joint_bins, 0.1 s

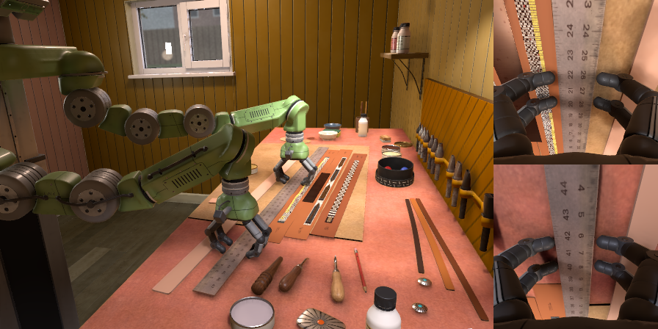R joints -22 41 30 43 116 152 -38, 617 14 0, 0 0 -100, -100 6 0, 50, tips 18 -33 133, 18 33 132, -18 33 132, -18 -33 132. L joints 26 66 14 20 137 123 107, 650 481 4, 1 0 -100, -100 7 -1, 49, tips 18 32 132, 18 -32 131, -18 -32 131, -18 32 132. Torso joints 559. Camera 893 -672 433, -32 90 -29, 94 33 -4

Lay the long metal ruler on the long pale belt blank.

128 129 128 127 128 128 128 82 128 128 128 128 127 128 128 127 128 128 128 128 128 128 128 128 128 128 128 81 128 128 128 128 128 129 128 128 128 128 128 128 128
